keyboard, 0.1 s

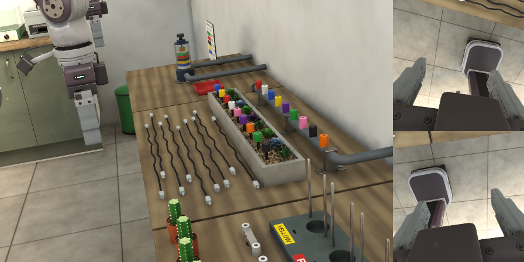R -229 294 804, 0 100 0, 24 0 -97, 94. L -344 257 1493, 0 100 0, 24 0 -97, 94. Base. Camera 589, -5 37 93, 99 12 0

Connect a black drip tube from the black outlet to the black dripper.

B 15 4 -0.2
